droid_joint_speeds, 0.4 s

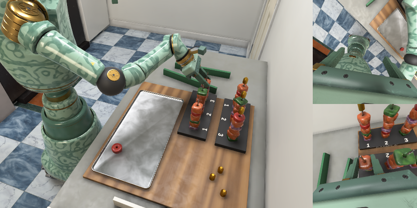R joints 62 31 -58 81 45 -90 -87, 673 -275 946, 65 -28 -71, -40 -92 -1, 33. L joints 132 1 -87 88 164 -115 127, 342 -67 1237, 0 0 -100, 0 -100 0, 110. Torso joints 346. Base. Camera 340 -984 1539, 12 71 -69, 98 -17 0

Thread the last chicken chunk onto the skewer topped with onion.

[0.00, 0.01, 0.01, 0.00, 0.01, 0.02, 0.00, 0.60, 0.00, 0.00, 0.00, 0.00, 0.00, 0.00, 0.00, 0.00, 0.000, 0.000, 0.000, 0.000]
